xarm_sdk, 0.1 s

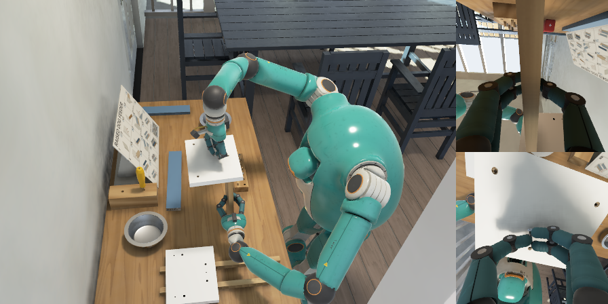R 462 11 379, -5 0 -100, 36 -93 -1, 0, tips 0 -9 129, 12 7 131, -12 7 131. L 409 10 143, 2 -100 1, 100 2 -1, 11, tips 0 14 145, 12 -15 146, -12 -14 146. Base. Camera 568 958 1283, -11 -72 -68, -99 12 4
right.set_servo_cartesian([461.7, 11.1, 379.0, -179.3, 2.6, 20.9])
right.set_gripper_position(0)
right.move_thumb(0.0, -9.1, 129.3)
right.move_index(11.5, 7.0, 130.6)
right.move_middle(-11.5, 6.6, 130.5)
left.set_servo_cartesian([409.2, 10.0, 143.3, -42.2, 89.1, -131.0])
left.set_gripper_position(75)
left.move_thumb(0.0, 13.8, 144.8)
left.move_index(11.5, -14.9, 146.2)
left.move_middle(-11.5, -13.9, 145.7)
base.move(0.0, 0.0, 0.0)

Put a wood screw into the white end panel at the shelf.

right.set_servo_cartesian([461.0, 11.7, 388.0, -179.3, 2.6, 20.9])
right.move_thumb(0.0, -5.3, 126.9)
right.move_index(11.5, 3.9, 128.8)
right.move_middle(-11.5, 4.3, 129.6)
left.set_servo_cartesian([409.1, 10.0, 143.5, -15.1, 89.3, -104.0])
left.set_gripper_position(0)
left.move_thumb(0.0, -17.6, 126.5)
left.move_index(11.5, 19.1, 126.2)
left.move_middle(-11.5, 15.4, 129.0)
